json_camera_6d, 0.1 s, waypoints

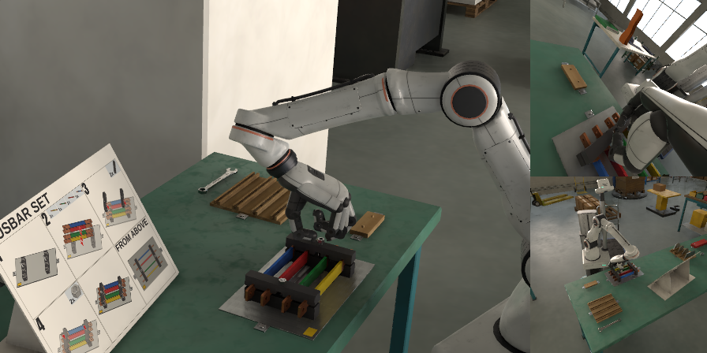R 116 136 1780, 1 92 40, 100 -1 0, 3, tips 24 48 155, 25 85 157, 9 61 99, -14 58 86, -31 56 78. Base. Camera 1772, 4 -91 -41
{"arm": {"position": [0.116, 0.136, 1.780], "rotation": [-0.001, -0.401, 0.916, 1.000, -0.012, -0.004], "gripper": 0.003, "thumb": [0.024, 0.048, 0.155], "index": [0.025, 0.085, 0.157], "middle": [0.009, 0.061, 0.099], "ring": [-0.014, 0.058, 0.086], "little": [-0.031, 0.056, 0.078]}, "base": [0.000, 0.000, 0.000]}

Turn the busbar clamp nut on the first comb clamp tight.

{"arm": {"position": [0.118, 0.134, 1.780], "rotation": [-0.477, -0.379, 0.793, 0.879, -0.219, 0.424], "gripper": 0.004, "thumb": [0.024, 0.049, 0.155], "index": [0.025, 0.085, 0.157], "middle": [0.009, 0.061, 0.102], "ring": [-0.014, 0.056, 0.090], "little": [-0.029, 0.055, 0.080]}, "base": [0.000, 0.000, 0.000]}
